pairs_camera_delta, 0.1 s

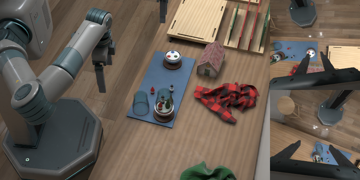R -108 -54 1436, 3 65 76, 12 -76 64, 128. L 124 -323 1699, 3 65 76, 16 -75 64, 47. Camera 1333, -3 -65 -76

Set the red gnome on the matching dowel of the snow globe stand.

R: position x=+1 y=+0 z=+0 | L: position x=-10 y=+37 z=-30 rotation rx=+0.4 ry=+6.8 rz=+8.0 grip=-21
